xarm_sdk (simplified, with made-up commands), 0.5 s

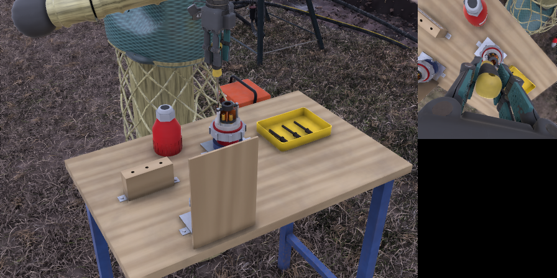R 610 -200 323, -4 0 -100, -34 94 1, 31. Base. Camera 1723 -943 913, -71 45 -54, 55 84 -2
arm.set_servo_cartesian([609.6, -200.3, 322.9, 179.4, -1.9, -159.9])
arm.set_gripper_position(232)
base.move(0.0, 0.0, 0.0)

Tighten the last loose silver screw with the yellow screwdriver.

arm.set_servo_cartesian([609.2, -199.7, 313.2, 179.4, -2.1, -186.9])
arm.set_gripper_position(163)
